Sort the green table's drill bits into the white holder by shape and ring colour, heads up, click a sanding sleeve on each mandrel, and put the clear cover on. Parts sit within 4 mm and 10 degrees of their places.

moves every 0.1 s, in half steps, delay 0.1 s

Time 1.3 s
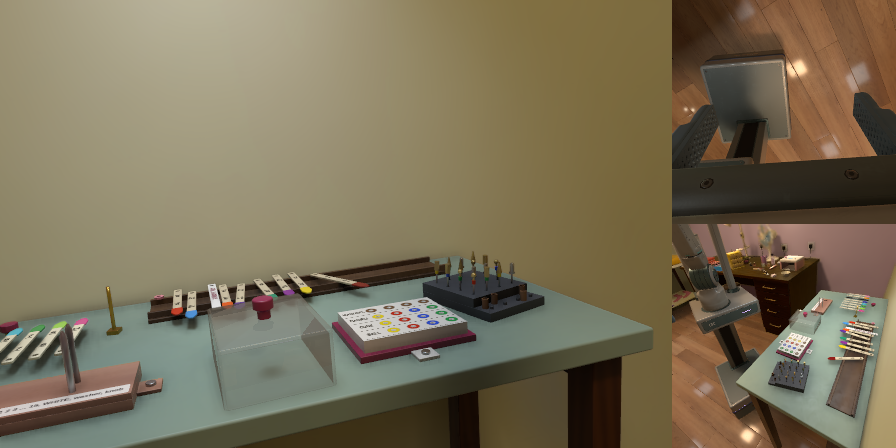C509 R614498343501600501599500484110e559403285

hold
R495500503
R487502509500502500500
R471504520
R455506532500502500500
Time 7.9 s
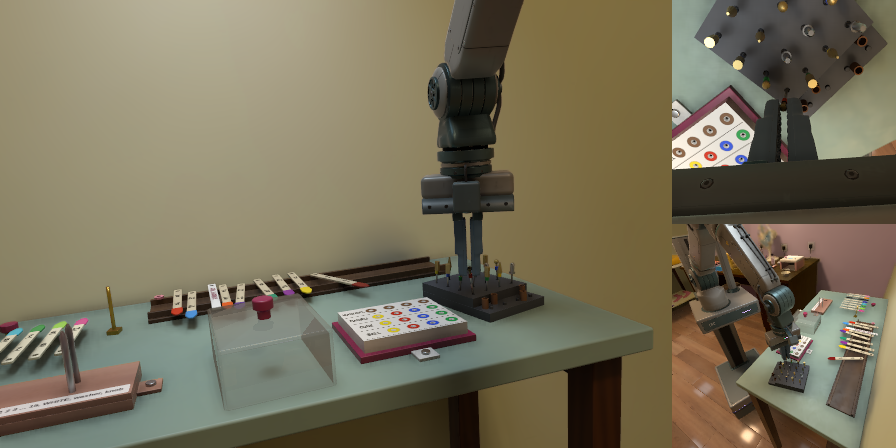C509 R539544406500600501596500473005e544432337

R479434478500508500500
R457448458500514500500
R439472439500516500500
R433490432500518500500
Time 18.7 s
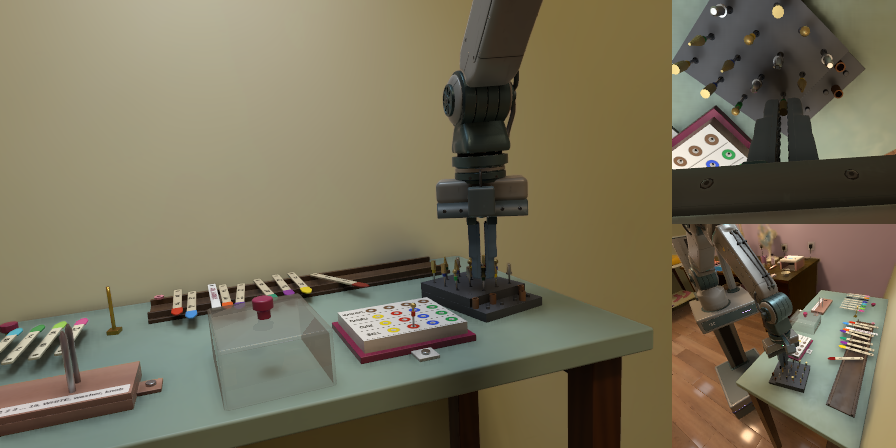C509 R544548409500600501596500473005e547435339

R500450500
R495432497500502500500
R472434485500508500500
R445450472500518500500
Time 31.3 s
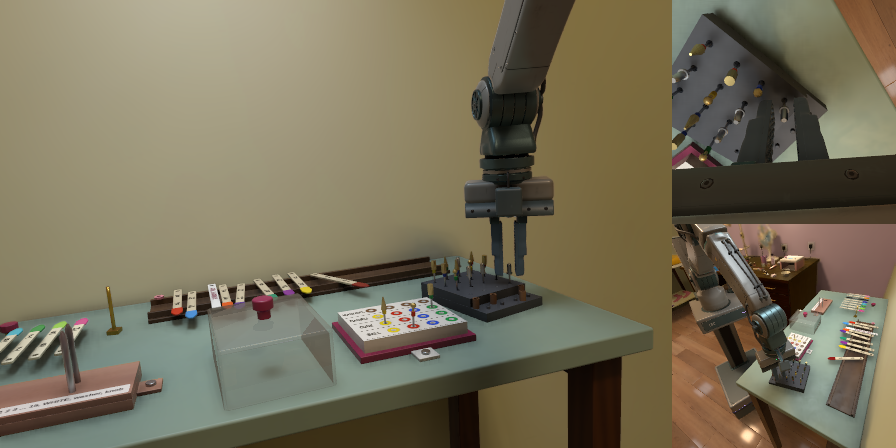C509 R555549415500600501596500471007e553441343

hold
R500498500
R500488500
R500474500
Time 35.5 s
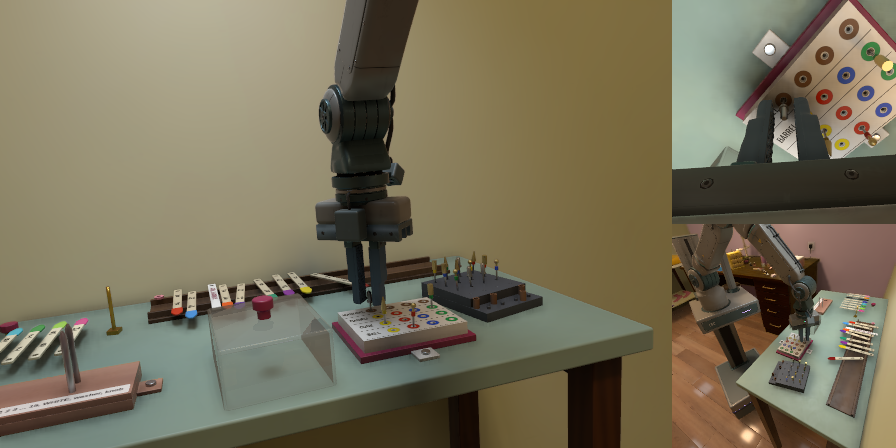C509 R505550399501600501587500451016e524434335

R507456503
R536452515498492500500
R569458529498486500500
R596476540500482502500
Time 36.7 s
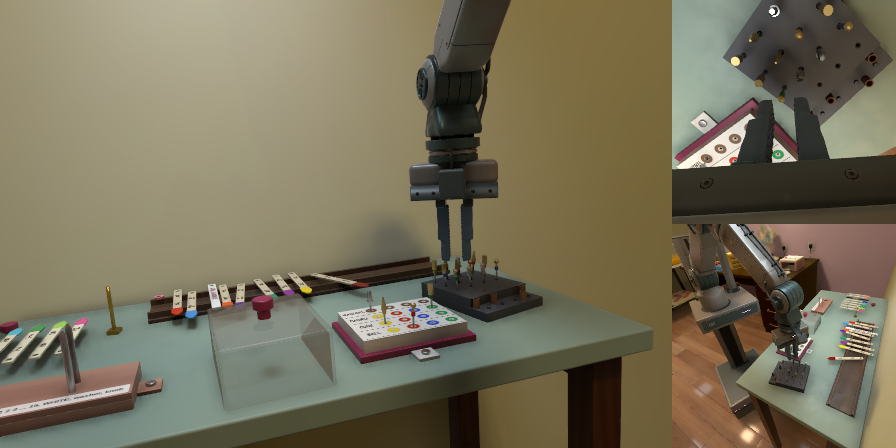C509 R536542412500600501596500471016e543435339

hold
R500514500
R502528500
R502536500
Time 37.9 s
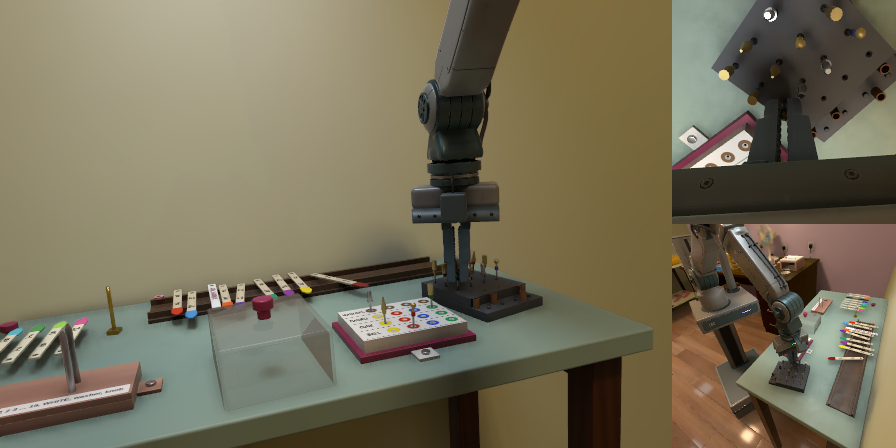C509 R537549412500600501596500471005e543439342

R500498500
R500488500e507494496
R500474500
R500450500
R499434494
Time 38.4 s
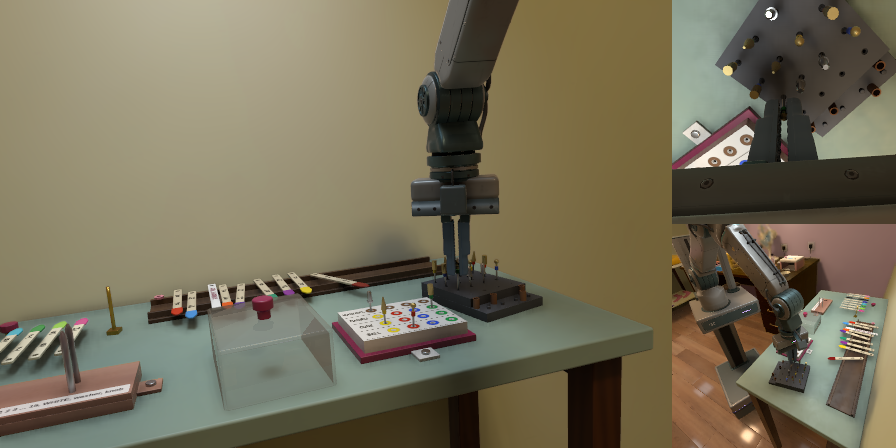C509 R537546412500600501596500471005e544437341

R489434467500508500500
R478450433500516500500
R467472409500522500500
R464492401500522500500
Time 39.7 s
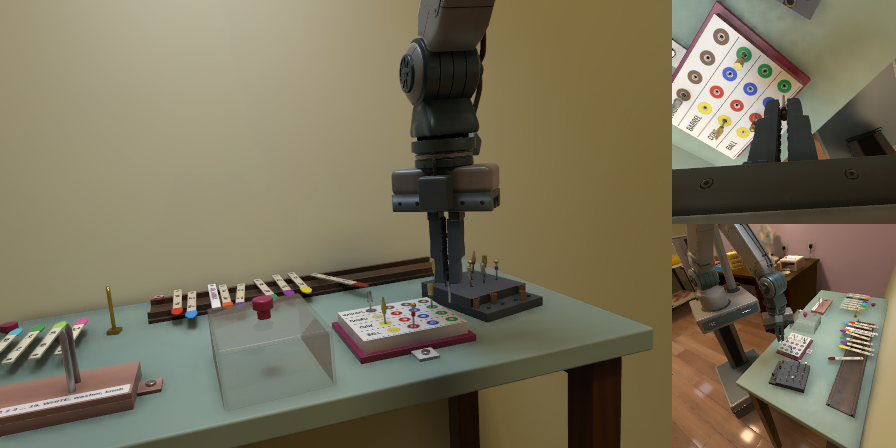C509 R528542387500600501587500451005e538421325

R502514502
R502522500
R500524500
R500522498
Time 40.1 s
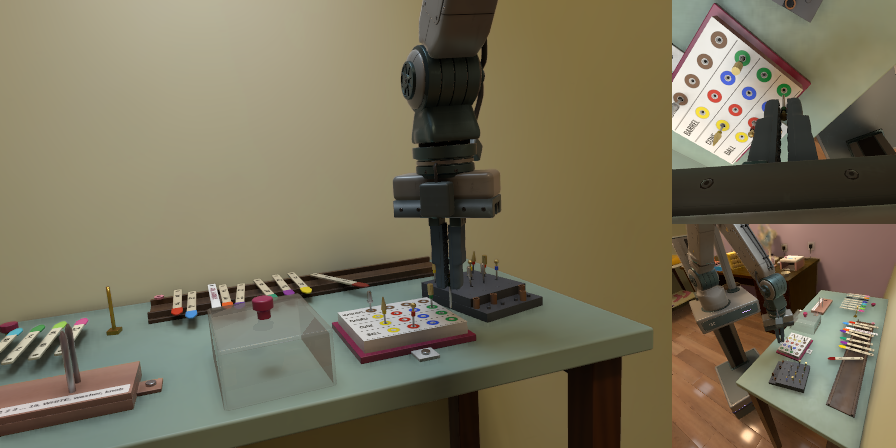C509 R528544387500600501587500451005e538422327

R500518500
R500520500
R500522500
R500516500
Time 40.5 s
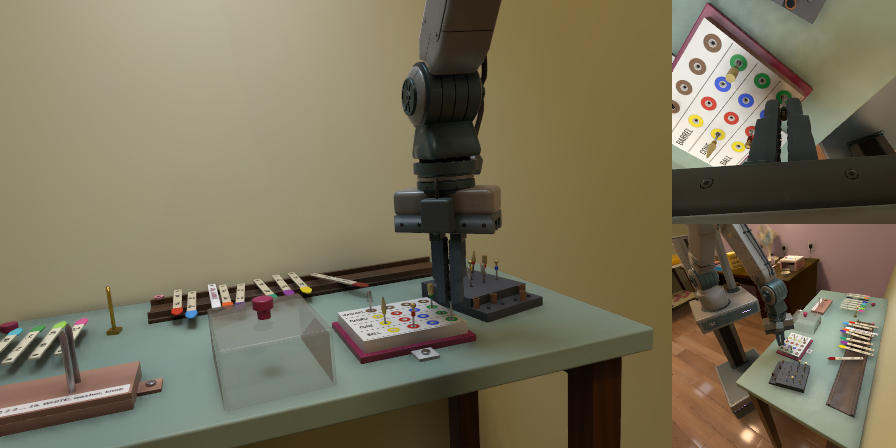C509 R528548387500600501587500451005e537424329

hold
hold
R500500498500500500511
hold
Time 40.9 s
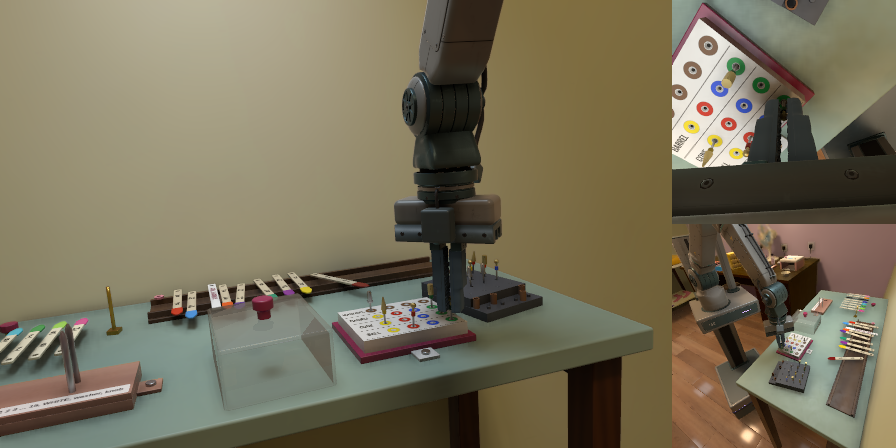C509 R528551387500600501587500451005e537426330

hold
hold
hold
R502492500
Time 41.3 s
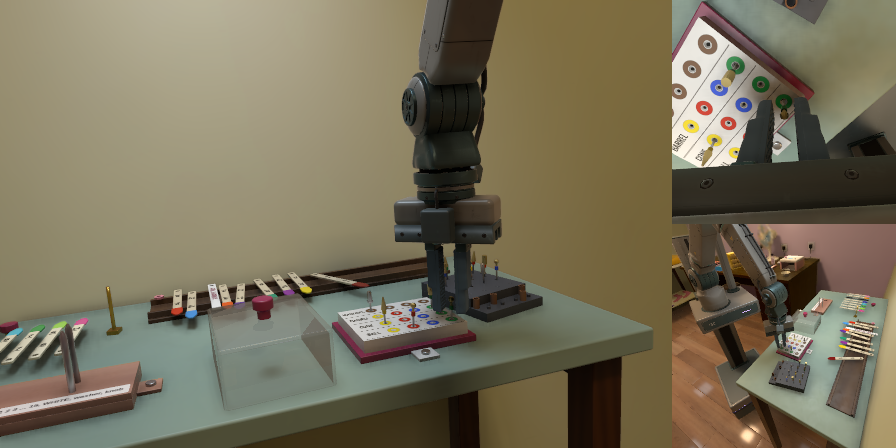C509 R528551387500600501587500451016e537425330

R502484502
R500470502
R501458506500498500500
R514452530500492500500
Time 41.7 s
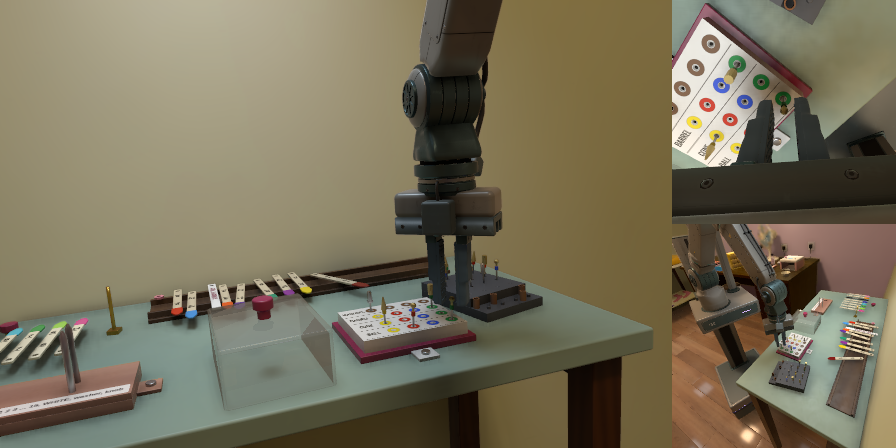C509 R528548387500600501587500451016e537424328

R531456561500486500500
R546476586500482500500
R549492598500480500500
R548504594500480500500
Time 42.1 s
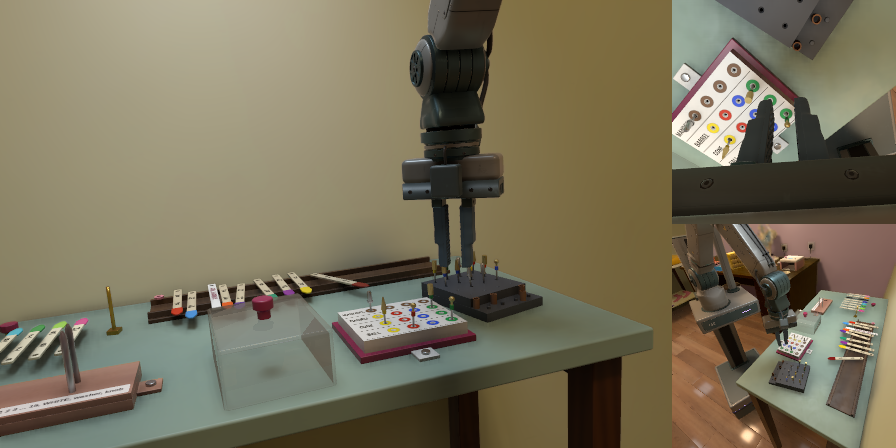C509 R533539397500600501591500459016e541425330

R541508581500482500500
R530514555502488500500
R514516530
R504512509
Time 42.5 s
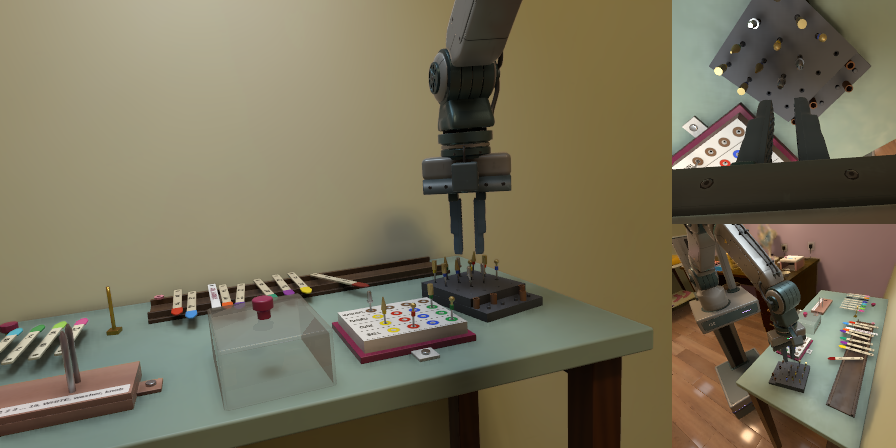C509 R541541414500600500595500470016e546435339

hold
hold
R500500500
R500502500
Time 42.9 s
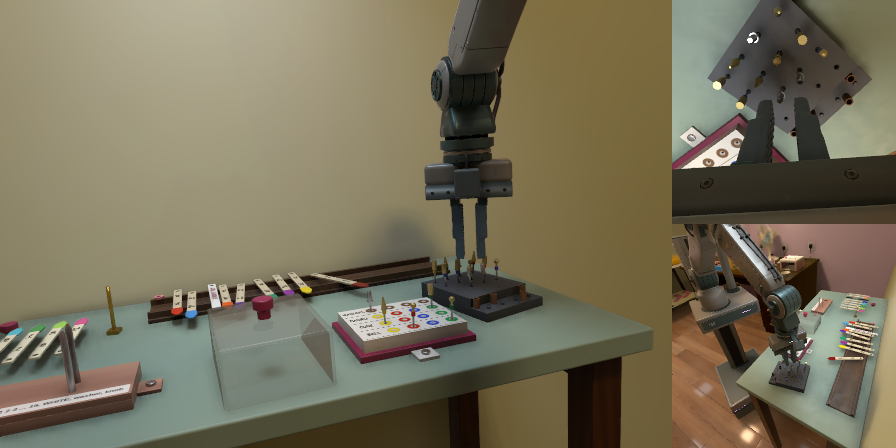C509 R542542415501600501596500471016e546437340

R500514500
R500526500
R500534500
R500534500
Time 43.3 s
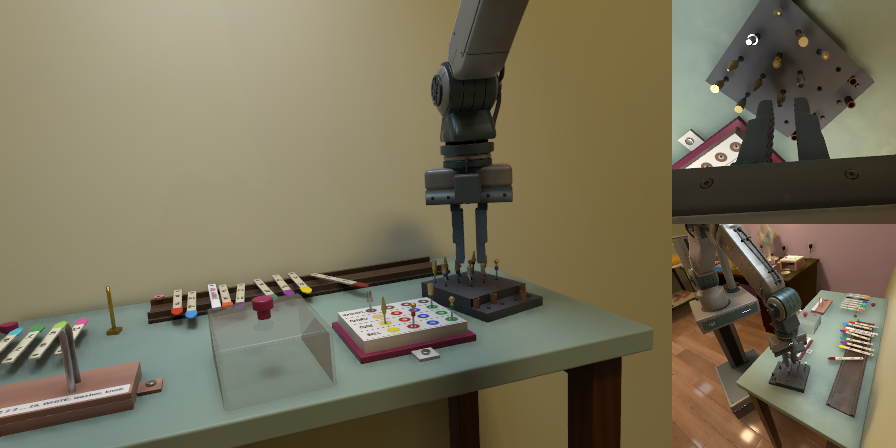C509 R542545415501600501596500470016e546438341

R500522500
hold
hold
R500498500500500500484
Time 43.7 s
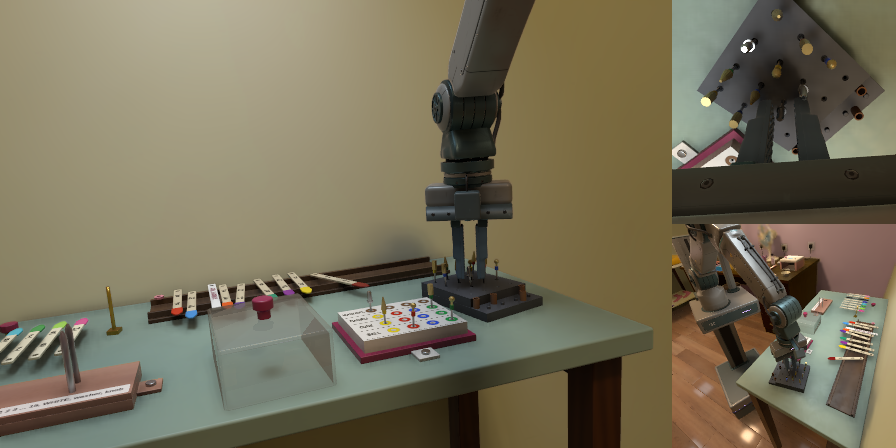C509 R542549415501600501596500470016e546440343

hold
R500500500
hold
R500498500
R500488500
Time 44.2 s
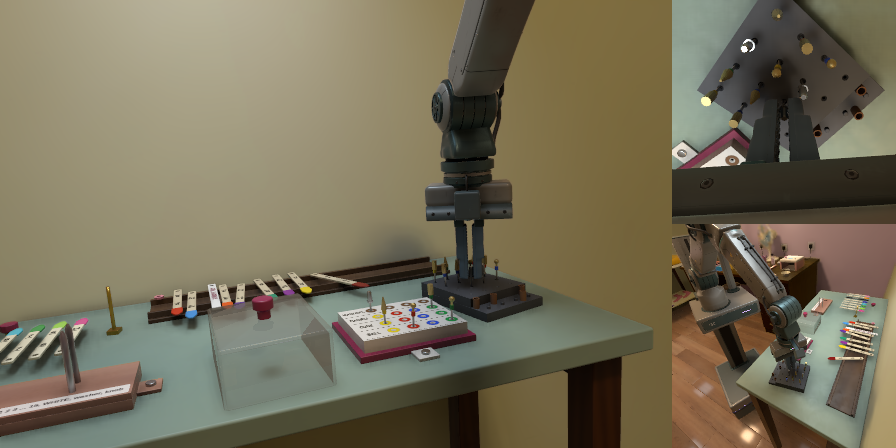C509 R542549415501600501596500470007e546440343

R500474500
R500450500
R496432499
R473434487500506500500
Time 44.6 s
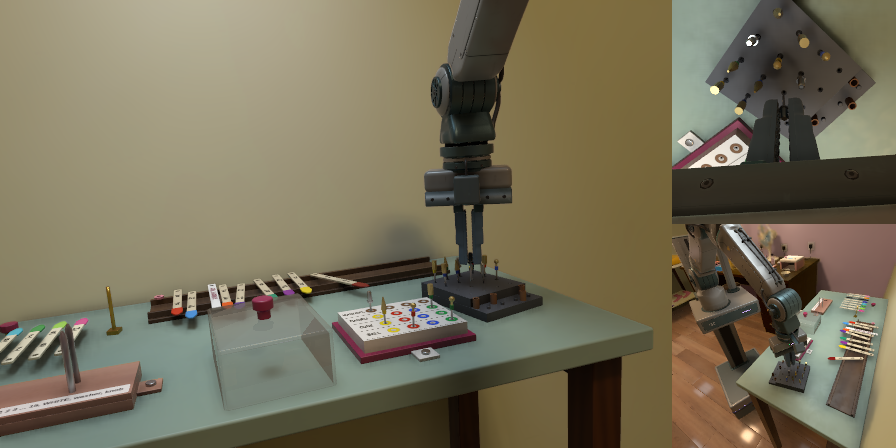C509 R542542415501600501596500470007e546438341

R444450475498512500500
R419472463498516500500
R410490459500516500500
R408502458500516500500
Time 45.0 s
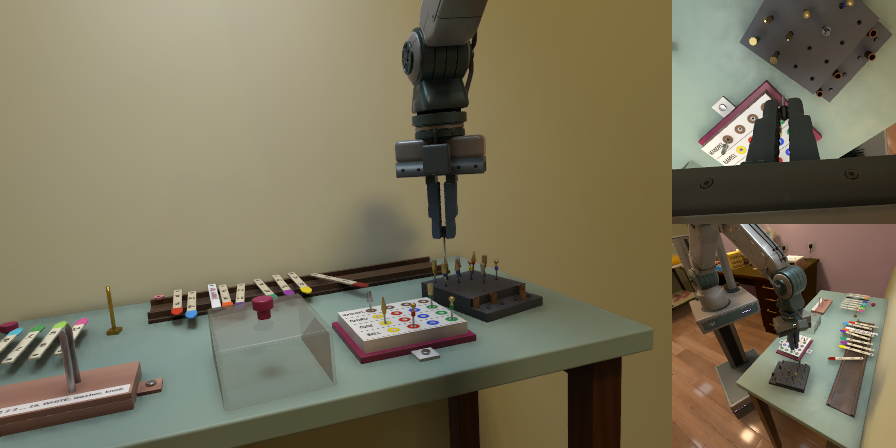C509 R530533410500600501593500463007e541431335

R410508459500516500500
R426524468500514500500
R449538478500512500500
R475540489
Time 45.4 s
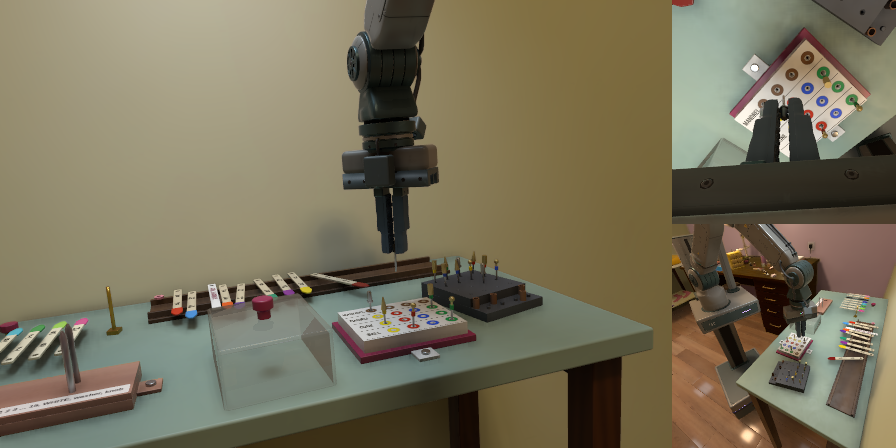C509 R513537402501600501588500453007e531428332

R491530496
R500514498
hold
hold
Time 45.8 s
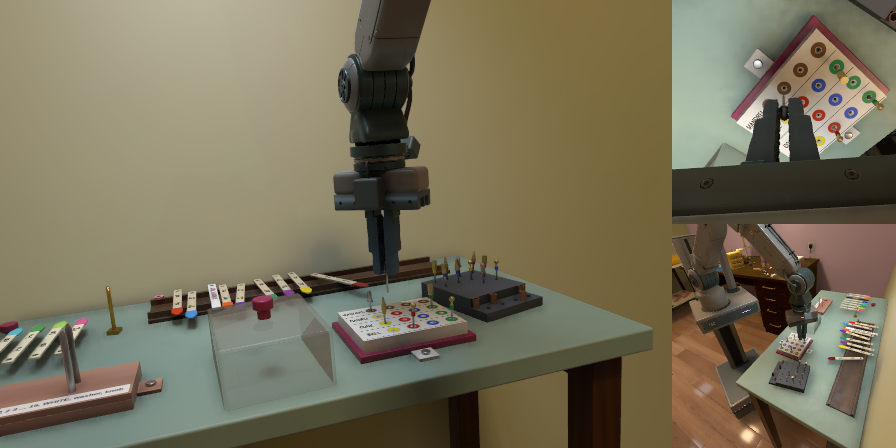C509 R511542401500600501587500451007e529430333

hold
R502516500e508508509
R502530500
R502532500
R500522498
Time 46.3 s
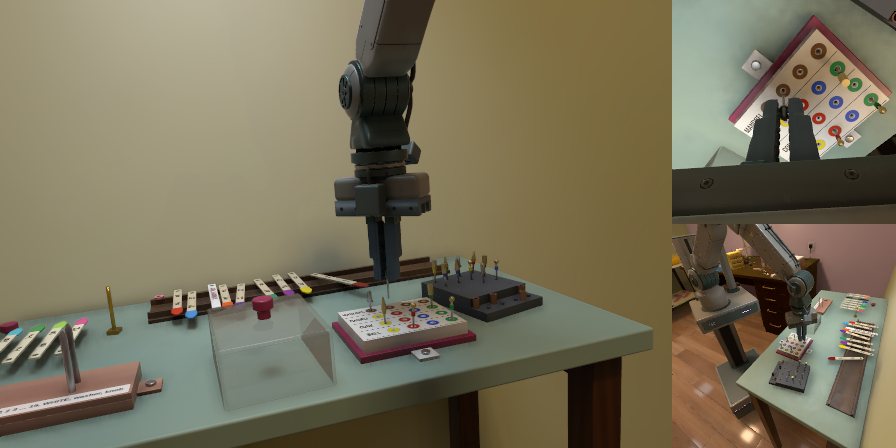C509 R511545401500600501587500451007e530432335

R500520498
R500522500
R500518500
hold
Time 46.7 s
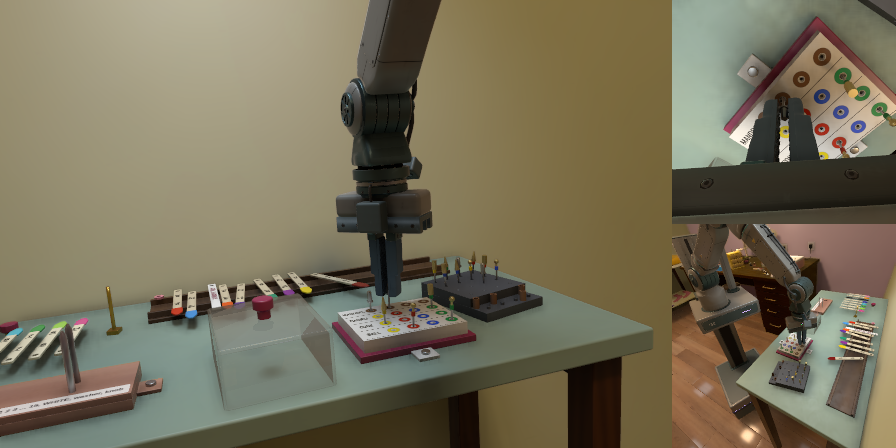C509 R511550401500600501587500451007e529434337

hold
R500500500500500500510
R500500500500500500509
hold
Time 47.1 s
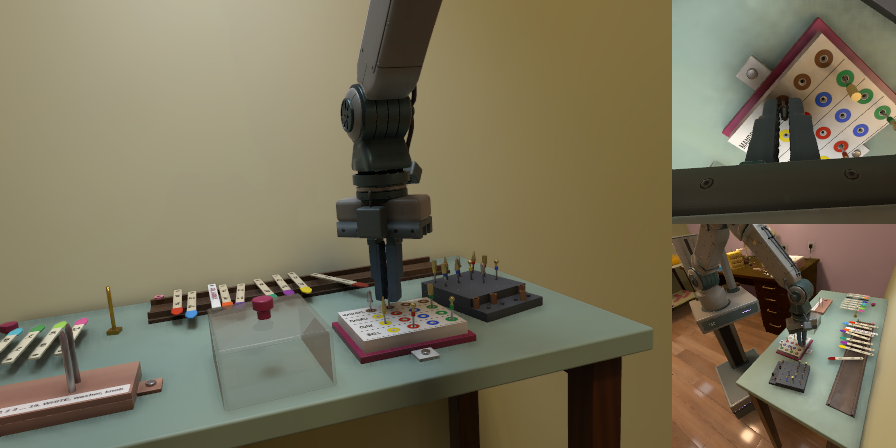C509 R511550401500600501587500451017e529434337

hold
R500498500
R500492500
R500484500
R500468500
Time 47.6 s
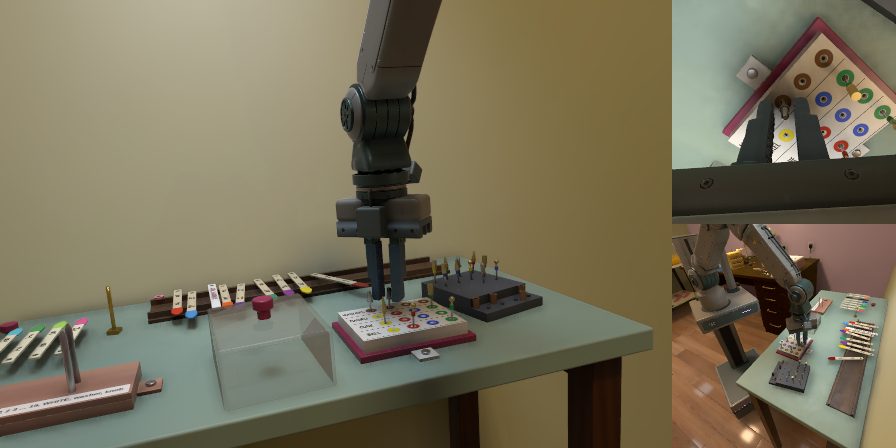C509 R511550401500600501587500451016e529434337

R507458503
R529454514500496500500
R559458527500490500500
R583474538500486500500
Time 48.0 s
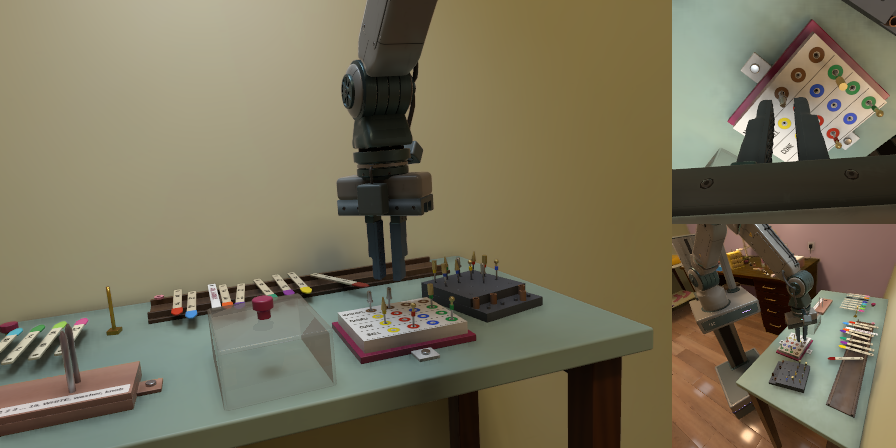C509 R513542402500600501588500452016e531431334

R595490544500484500500
R597500545498484500500
R595502544498484500500
R588504539500486500500
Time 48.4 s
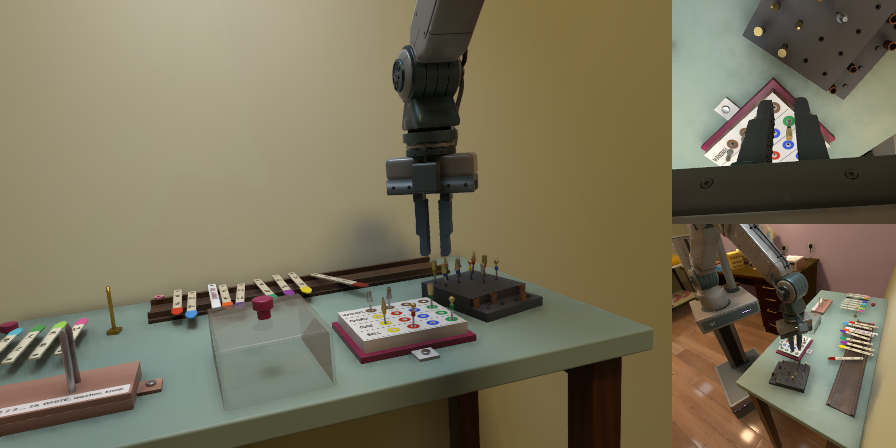C509 R531539411500600501592500462016e541433337

R574508534502486500500
R550514523
R527516513
R509512504500500500500
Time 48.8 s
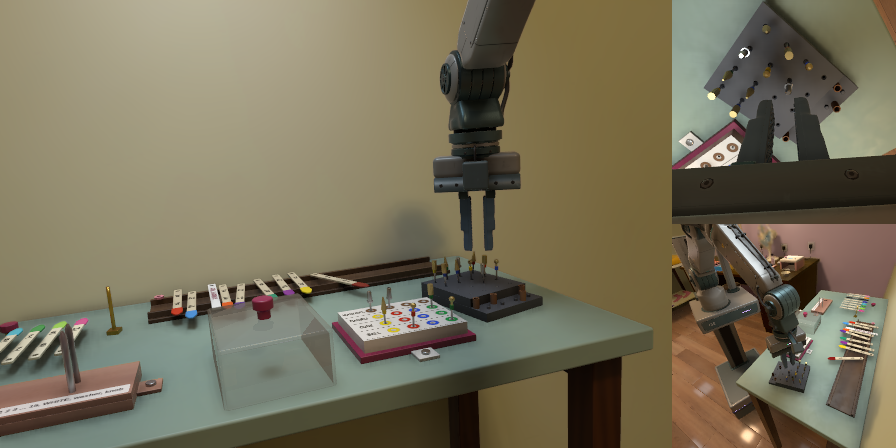C509 R546541418500600501596500470016e549438341

hold
R500500500
hold
R500502500
R500514500
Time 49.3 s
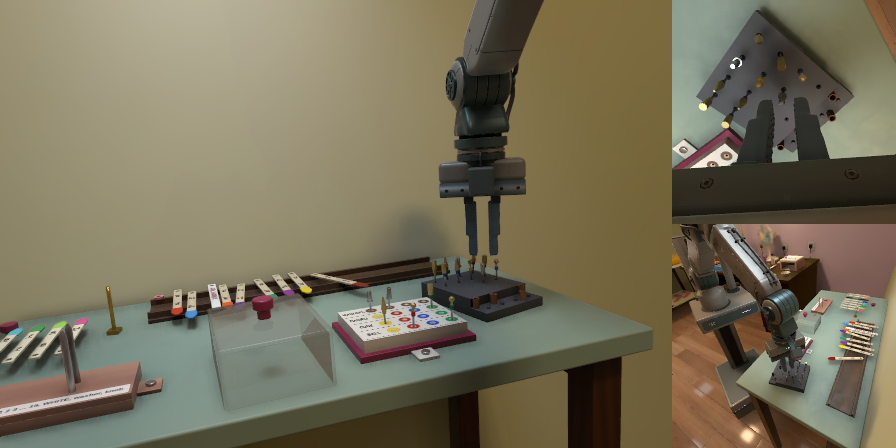C509 R547542418500600501596500471016e550439342

R500526498
R500534498
R500534498
R500522500
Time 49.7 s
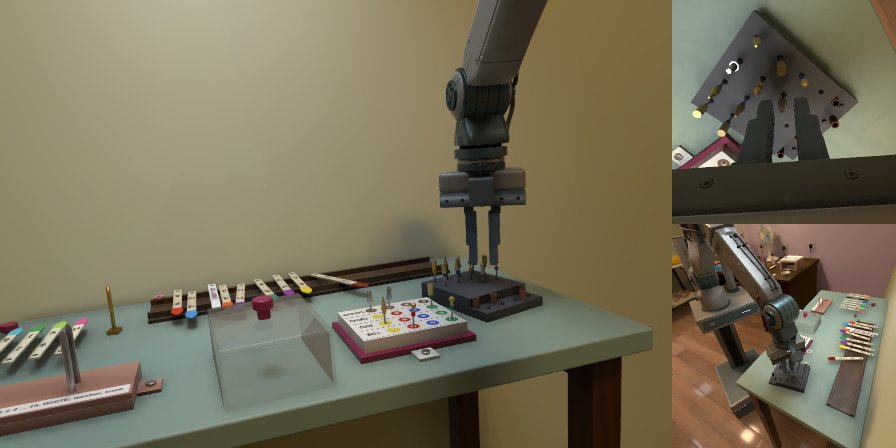C509 R547546418500600501596500471016e550441343

hold
hold
R500500500500500500484
R500500500
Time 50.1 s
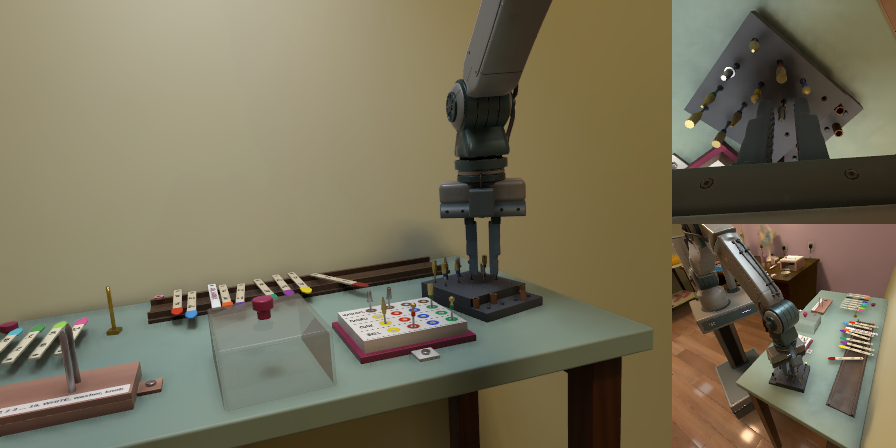C509 R547549418500600501596500471016e550442344

hold
hold
R500498500
R500488500
R500474500
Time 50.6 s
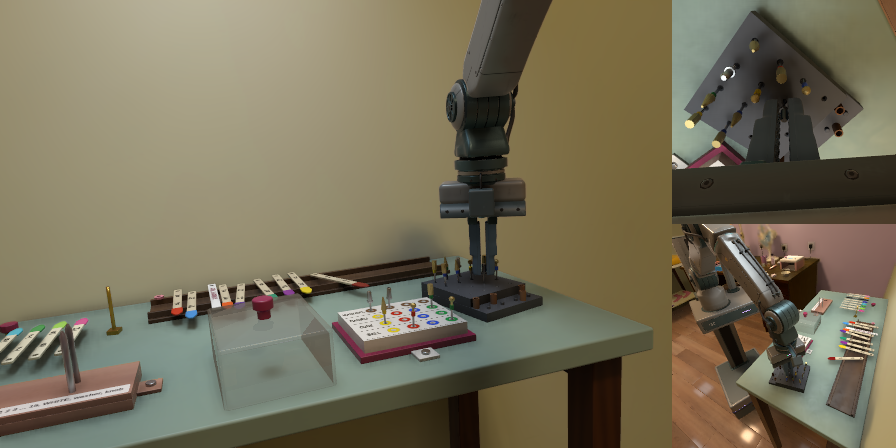C509 R547549418500600501596500471007e550442344

R500450500
R495432497
R472434485500506500500
R445448472500512500500
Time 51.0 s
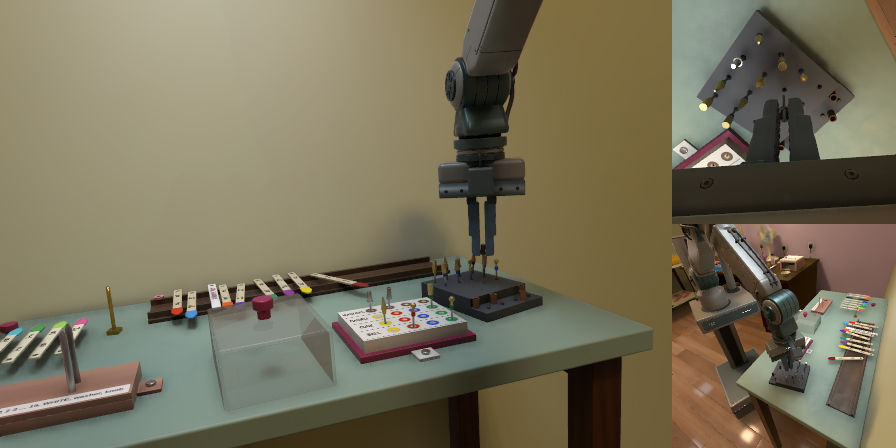C509 R547540418500600501596500470007e549438341

R421472461498516500500
R410490457498516500500
R407502454500516500500
R412508457500516500500
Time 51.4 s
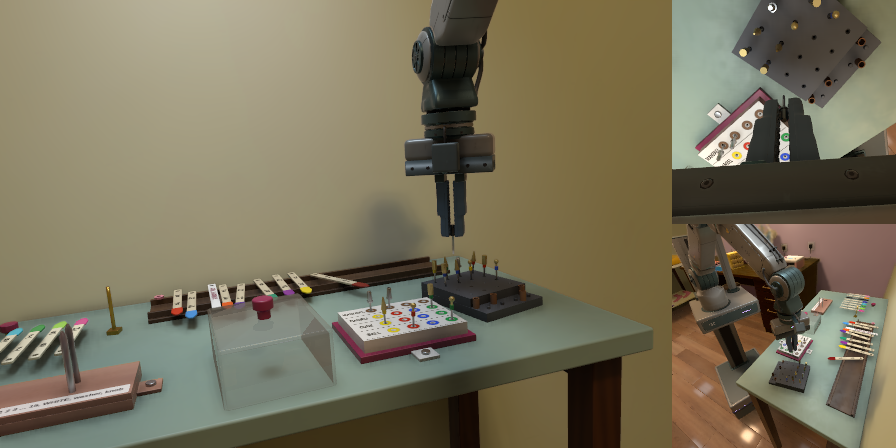C509 R533533411500600501592500461007e542431335

R429522463500514500500
R450538474500512500500
R474538485
R491528494
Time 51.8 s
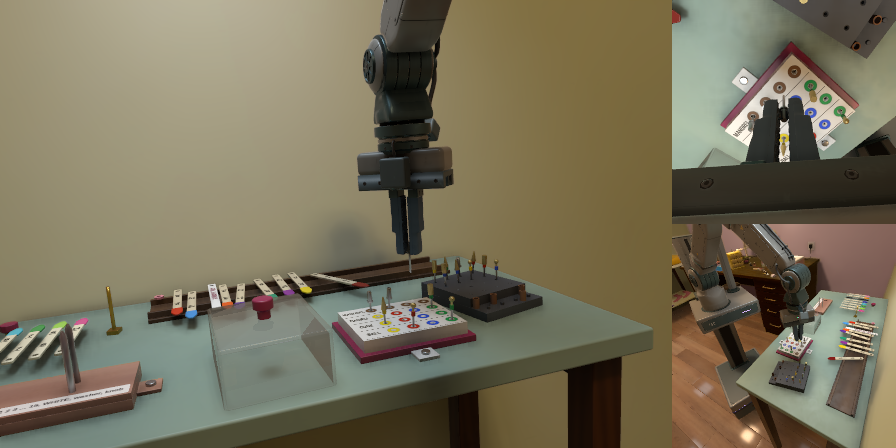C509 R518538403500600501588500452007e533429333

R500514500
hold
R500500500
hold
